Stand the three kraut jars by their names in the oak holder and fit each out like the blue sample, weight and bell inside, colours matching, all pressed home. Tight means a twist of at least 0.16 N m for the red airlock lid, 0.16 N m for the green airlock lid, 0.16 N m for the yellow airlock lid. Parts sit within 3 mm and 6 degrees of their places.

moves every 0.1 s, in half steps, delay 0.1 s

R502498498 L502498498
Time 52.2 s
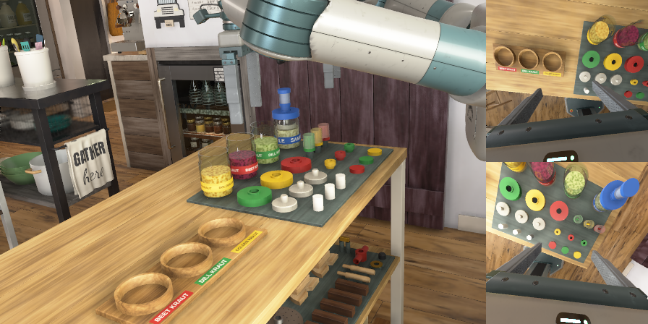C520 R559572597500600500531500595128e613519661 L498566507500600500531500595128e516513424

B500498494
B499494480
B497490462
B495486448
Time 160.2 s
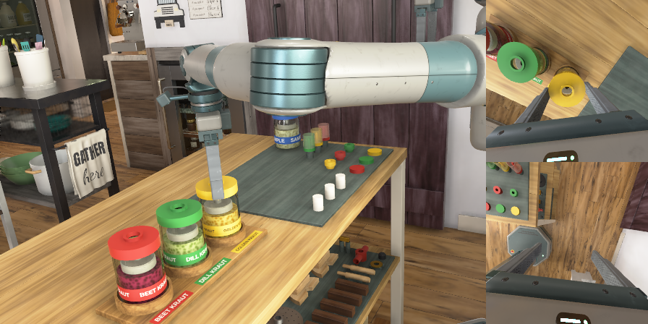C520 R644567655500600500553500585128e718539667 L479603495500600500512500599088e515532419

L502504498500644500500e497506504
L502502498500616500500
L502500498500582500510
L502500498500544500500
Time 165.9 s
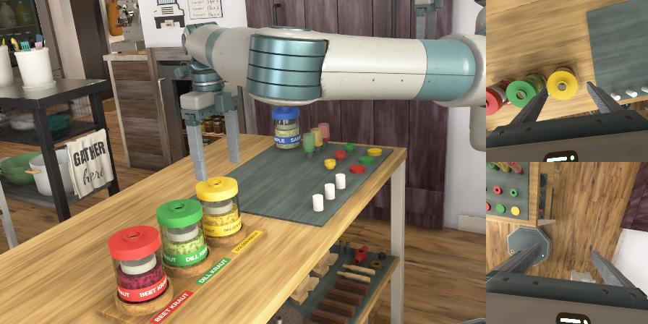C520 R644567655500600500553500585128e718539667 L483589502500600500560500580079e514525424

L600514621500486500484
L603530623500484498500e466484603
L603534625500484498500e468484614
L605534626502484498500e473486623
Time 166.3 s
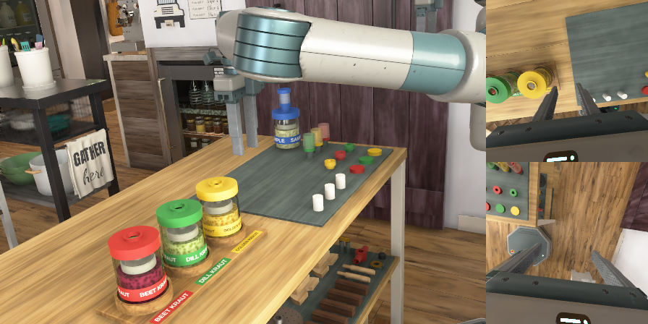C520 R644567655500600500553500585128e718539667 L500591522499600499553501585048e509521440

L605536626502484498500e477488630
L605536624502484498500e484492638
L603536623502484498500e491494645
L603536623502484500500
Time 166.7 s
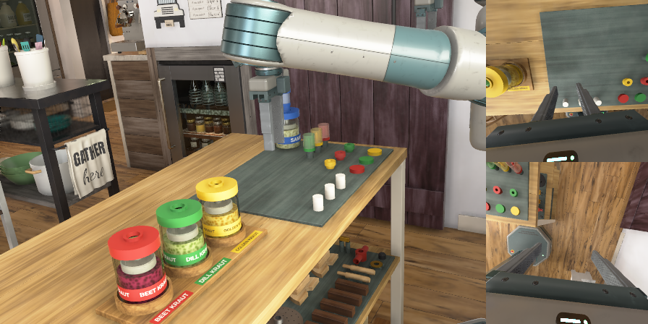C520 R644567655500600500553500585128e718539667 L517597544500600499544501590048e505519464

L603534623502484500500
L603534625502484498500
L603534623502484498500e525512656
L601536623502482498500e536510654
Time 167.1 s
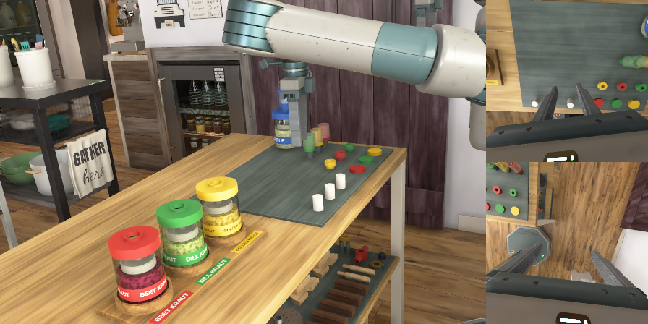C520 R644567655500600500553500585128e718539667 L534603565500600499535501594048e507520490

L601534623502484500500
L601536623502484500500
L600546621502484500500
L592558611502484500500
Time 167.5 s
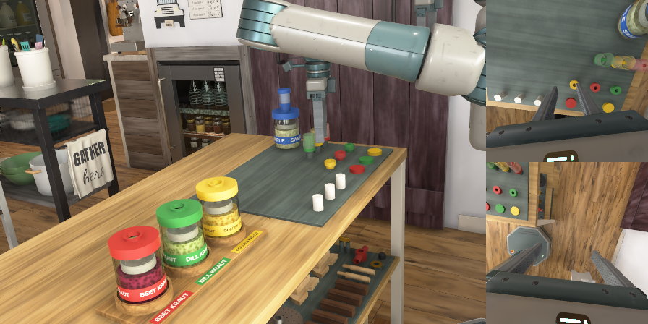C520 R644567655500600500553500585128e718539667 L551610587500600499526501597048e516522516

L571572584502486500500
L546574552502490498500e535546568
L521554525e517536536
L507528507
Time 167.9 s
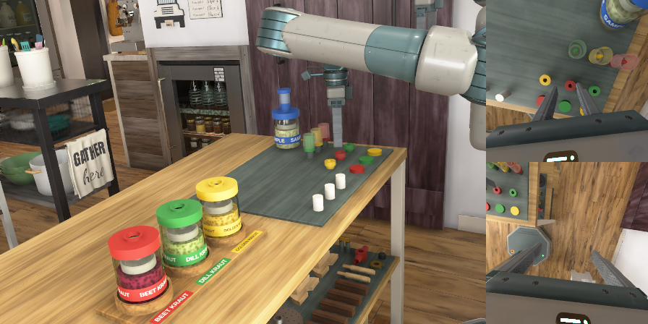C520 R644567655500600500553500585128e718539667 L563621601500600499518501598048e523530531

L502508500502498500500
hold
hold
hold
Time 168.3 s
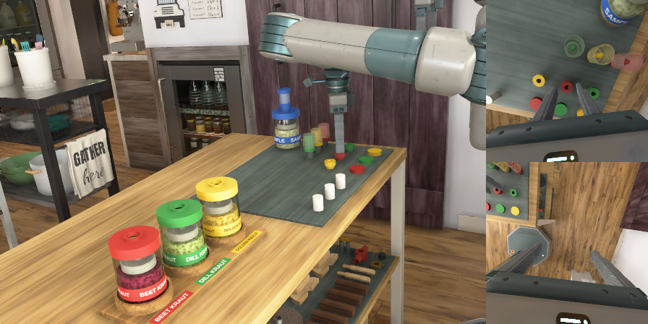C520 R644567655500600500553500585128e718539667 L563624602500600500517500598048e523531531

L498512498
L499524496
L499528496
L501520496
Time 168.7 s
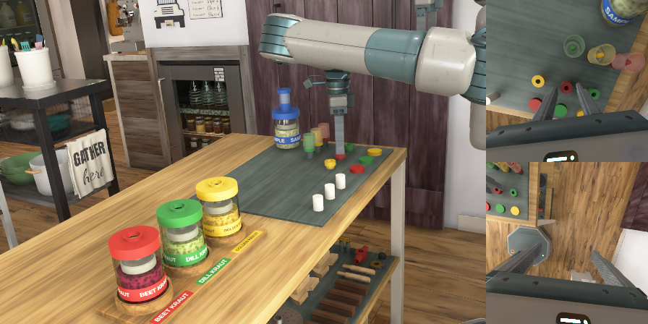C520 R644567655500600500553500585128e718539667 L563626601500600500517500598048e523533531

L500510498
L500504498502500500471
hold
hold
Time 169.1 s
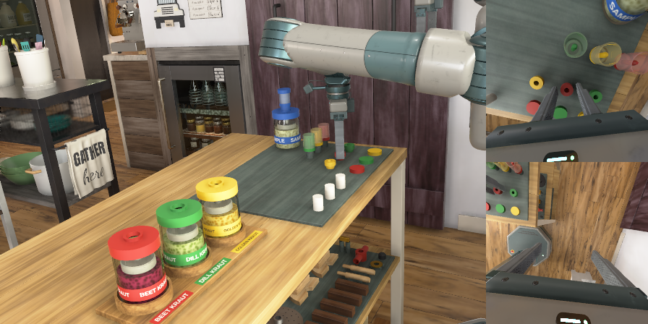C520 R644567655500600500553500585128e718539667 L563629601500600500517500598029e523534531

hold
L500494498
L499468496
L496436491
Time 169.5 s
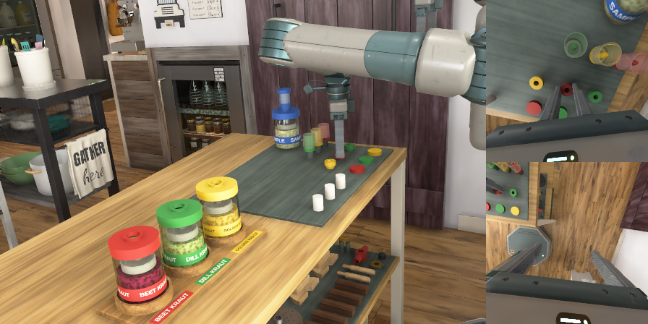C520 R644567655500600500553500585128e718539667 L563627601500600500517500598028e523533531

L488398479
L477374465
L461368443498502500500e478418430
L444376423
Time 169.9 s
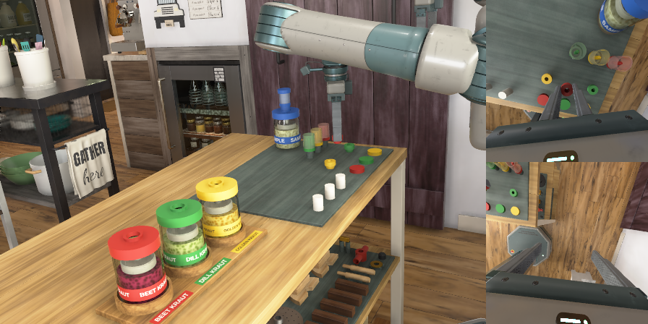C520 R644567655500600500553500585128e718539667 L559609597500600501518499598028e520522523

L430396404498502500500
L421418390500502500500
L413440378
L410458373498502500500e460486357
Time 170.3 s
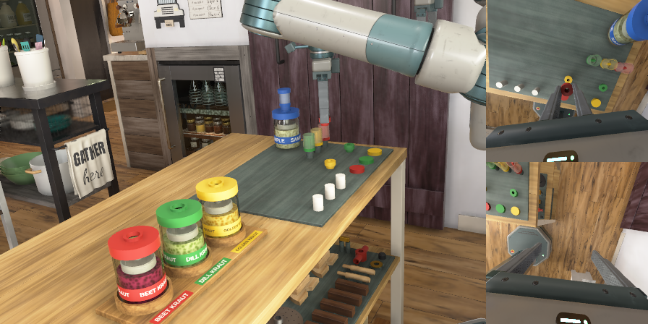C520 R644567655500600500553500585128e718539667 L547594580500600501519499598028e513513502

L406472370498502500500e467494354
L404484370e473504354
L405490368498502500500e479514355
L405494368e486520352
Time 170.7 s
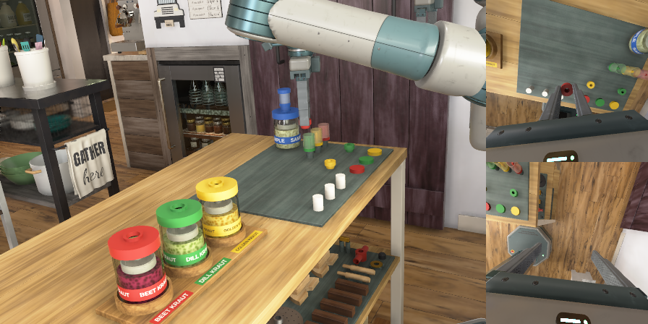C520 R644567655500600500553500585128e718539667 L530590558500600501520499598028e507513476

L405496368498502502500e495522358
L405496368e503524358
L405496368500502502500e510530363
L405496368500502500500e517532367
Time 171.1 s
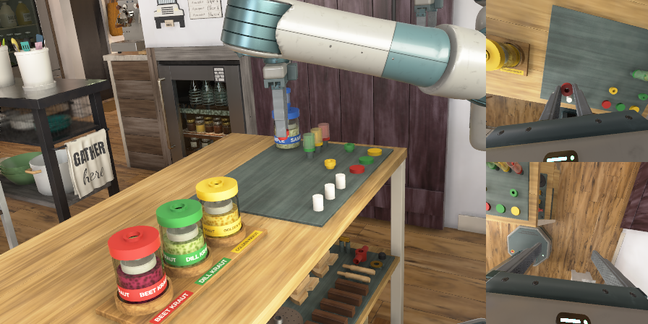C520 R644567655500600500553500585128e718539667 L514589536500600500521500598028e507517451

L405496368500504500500e524530374
L403496368
L405496368
L405496368498502502500
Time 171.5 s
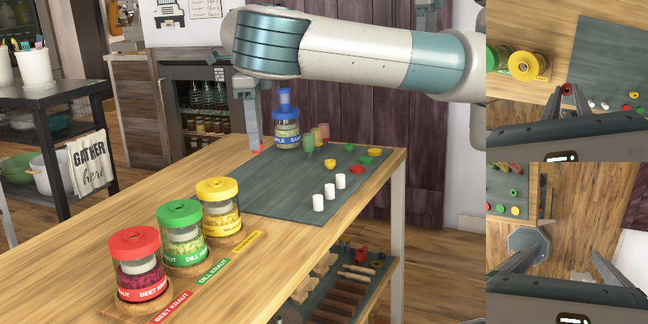C520 R644567655500600500553500585128e718539667 L498589514501600501523499597028e512523430

L405496368e534526413
L404496370
L404496370498502502500
L404496370
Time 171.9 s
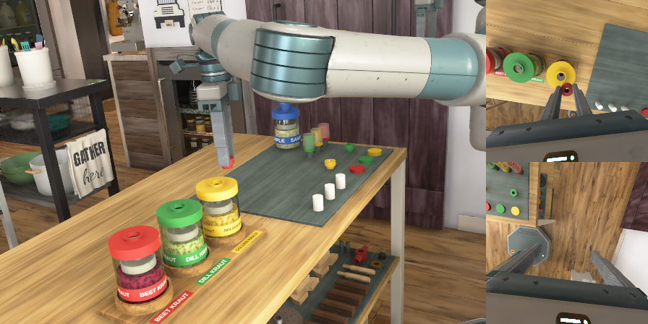C520 R644567655500600500553500585128e718539667 L481588492501600501524499597028e518528415

L405496368
L404496370500502502500e522514462
L404498370e518508471
L404500372500502502500
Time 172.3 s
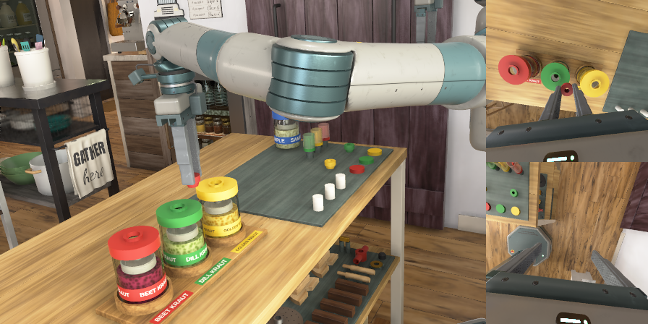C520 R644567655500600500553500585128e718539667 L465588470501600501525499597028e522531408

L404506372498502502500
L407512377
L422522394497502504500
L441528418
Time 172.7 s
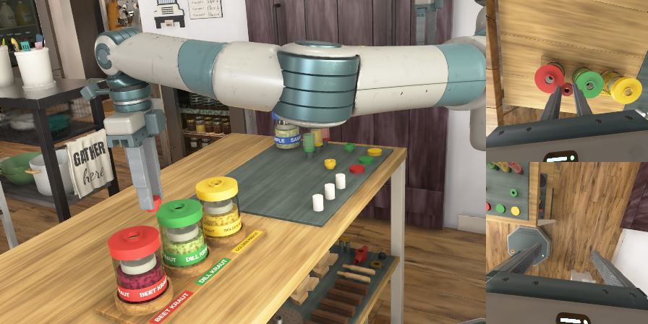C520 R644567655500600500553500585128e718539667 L449590449501600501526499596028e522533407

L463522452
hold
hold
L500498500
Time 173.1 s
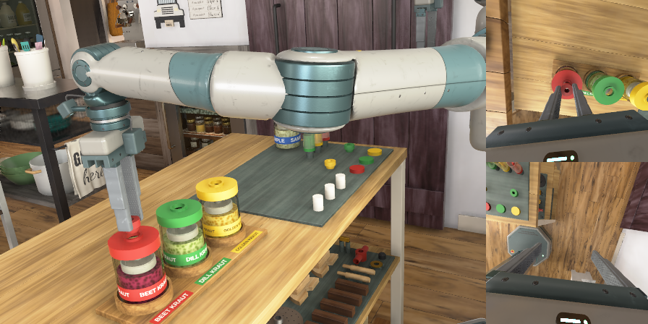C520 R644567655500600500553500585128e718539667 L445593443500600500527500596028e522534407

hold
hold
L502502500
L502506500
L504512501
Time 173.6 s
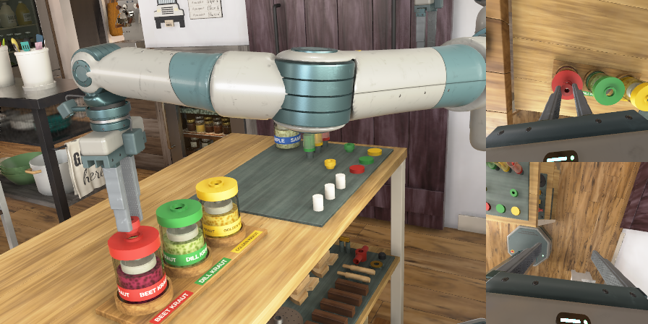C520 R644567655500600500553500585128e718539667 L445594443500600500527500596028e522534407

L502514498
L502516498
L502518498
L500522498
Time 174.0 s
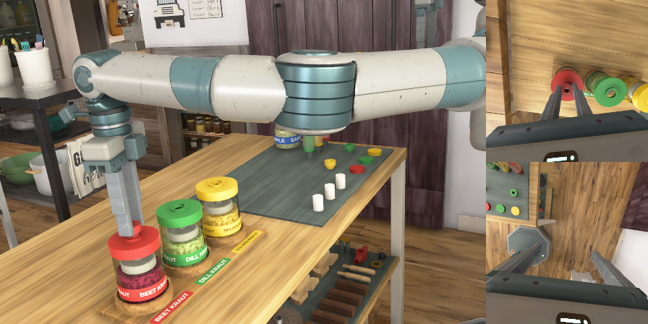C520 R644567655500600500553500585128e718539667 L445596443499600500527500596028e522535407

L501530496
L499534496
L497540493
L497542493
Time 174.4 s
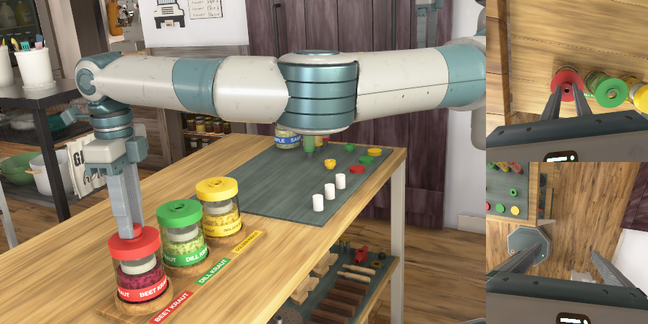C520 R645567655500600500553500585128e718539667 L445597443499600500527500596028e522536407

hold
L497534493500500498500
L499532494
L499520496
L500508498
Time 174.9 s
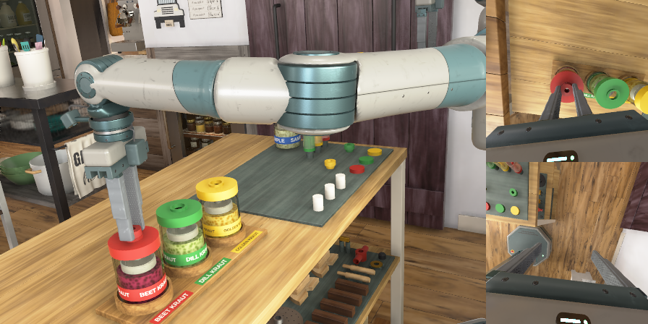C520 R644567655500600500553500585128e718539667 L445598443499600500527500596028e521536407

L500504498e500490502
Le500492502
L502504498
hold
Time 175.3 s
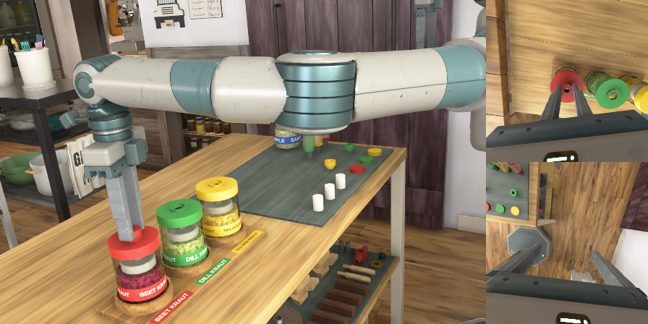C520 R644567655500600500553500585128e718539667 L445598443500600500527500596028e522535407

hold
hold
L500500498
L502498498500500498518
hold
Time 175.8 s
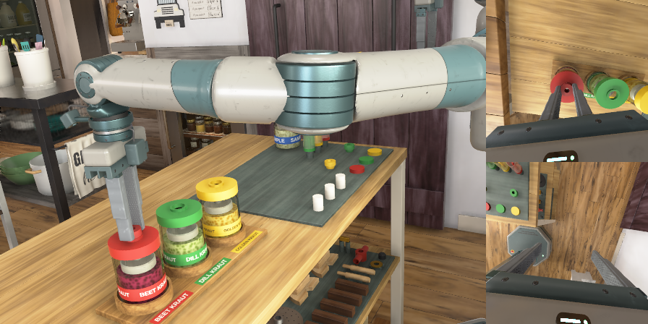C520 R644567655500600500553500585128e718539667 L445598443499600500527500596034e522535407

L502496500
hold
L502490500
L504468503
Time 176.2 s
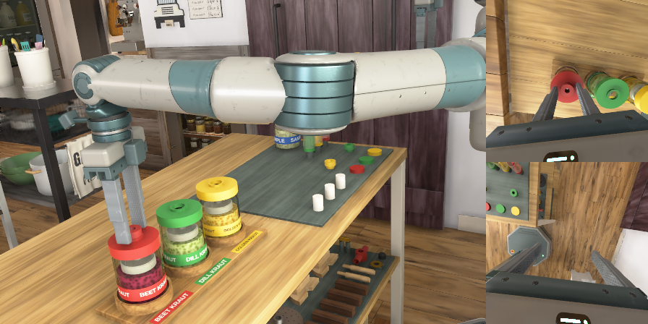C520 R644567655500600500553500585128e718539667 L445598443500600500527500596046e522535407

L509438508
L525406530
L542388554
L565400583
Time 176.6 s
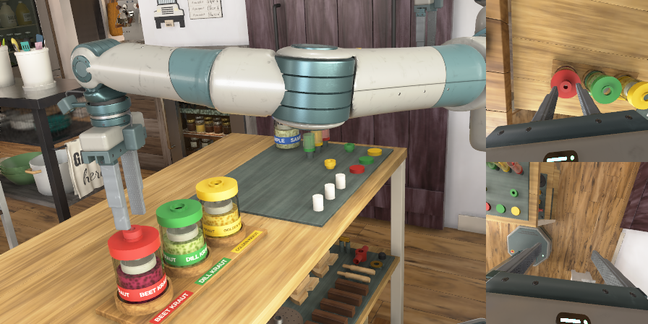C520 R644567654500600500553500585128e718539667 L446587446500600500526500596046e522531408

L581428604500498500500e500470508
L592462619e498478510
L597488626e492482517
L598510628500498498500
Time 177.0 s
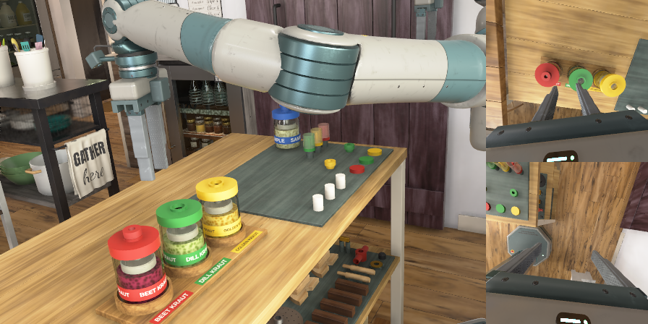C520 R644567655500600500553500585128e718539667 L459576463499600500526500597046e522527409

L598522628
L598532628500498498500
L600538627e474490546
L600540629502498498500e470486557
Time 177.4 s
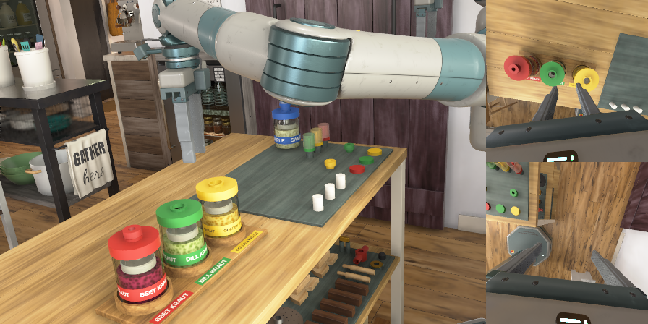C520 R644567655500600500553500585128e718539667 L475579485499600499525501597046e519526415

L598540626e468484567
L598540626502498498500e463488580
L598542626e463486590
L598542628503496496500e463486603
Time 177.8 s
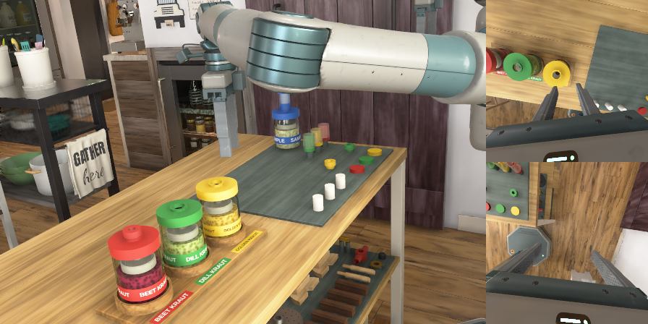C520 R644567655500600500553500585128e718539667 L491586506499600499524501597046e513523427

L598542628
L597540626
L597540626502498498500
L597540626e476494638
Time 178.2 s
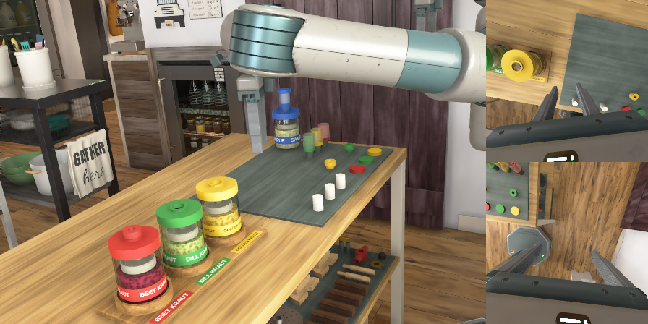C520 R644567655500600500553500585128e718539667 L507593528500600500522501597046e507521446

L597540626e483494643
L597538626502498500500e491496651
L597538624e499504653
L597538624502498498500e507510655
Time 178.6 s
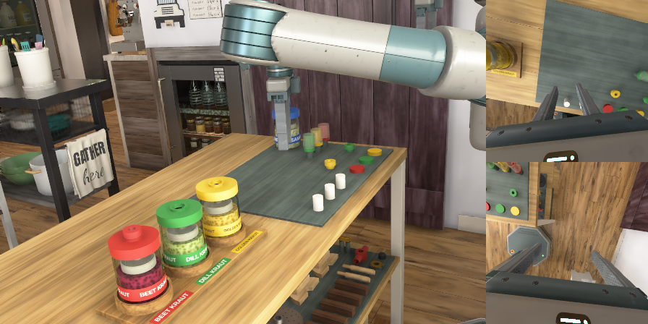C520 R644567655500600500553500585128e718539667 L523600550499600499521501598046e505520472

L595538624502498498500e515516654
L595538624e525518656
L595538624502498500500e535522656
L597538624e544524652
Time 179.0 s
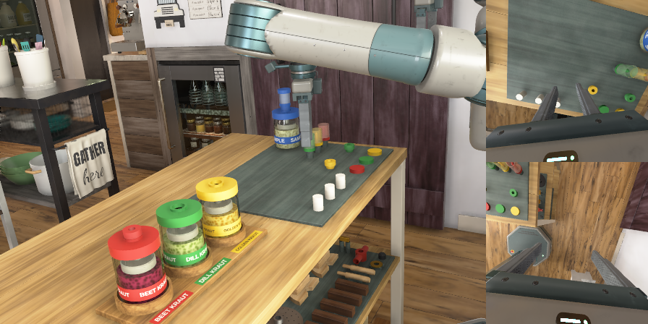C520 R644567655500600500553500585128e718539667 L539606572500600499520501598046e509522498

L595538624502498500500e553526648
L595540624
L593540623502498498500
L593542623
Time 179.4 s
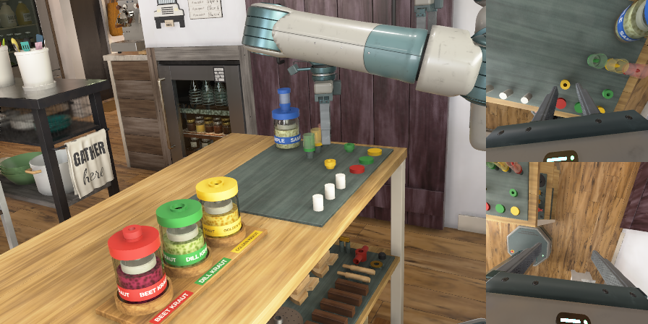C520 R644567655500600500553500585128e718539667 L555613593500600499519501598046e519527523

L590542619502498500500
L579542602
L561538580
L537528548
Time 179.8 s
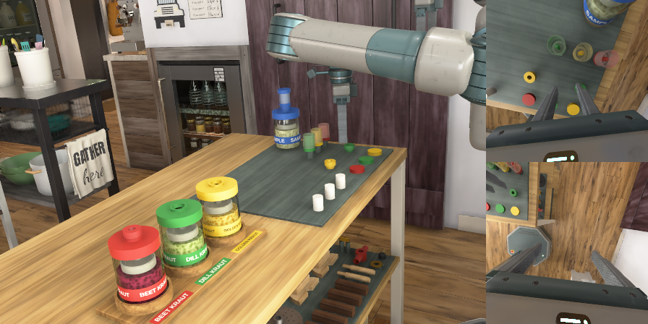C520 R644567655500600500553500585128e718539667 L570621613500600499518501598046e532534542

hold
hold
hold
hold
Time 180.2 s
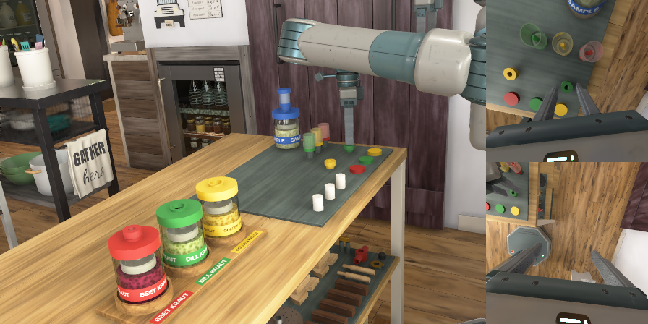C520 R644567655500600500553500585128e717539667 L573624617500600499518501598046e534536545

hold
hold
hold
L499498496
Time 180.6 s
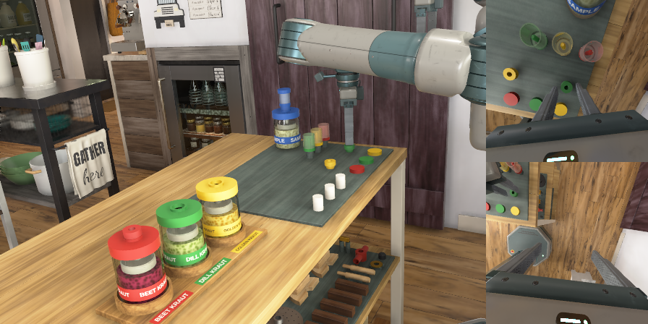C520 R644567655500600500553500585128e718539667 L573624617500600500518500598046e534536545

hold
hold
hold
L501510496
L499522496
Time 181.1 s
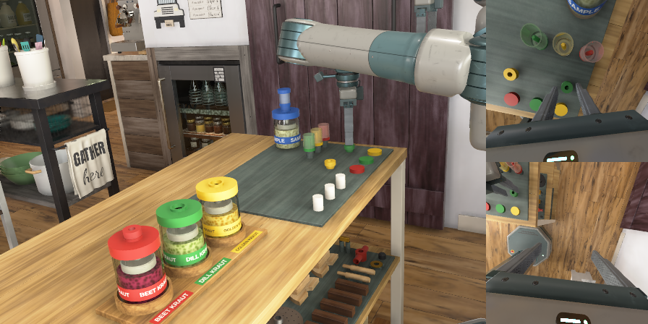C520 R644567655500600500553500585128e718539667 L573624617500600500518500598046e534536545

L499526496
L500520498
L500510498
L502504498500498500473
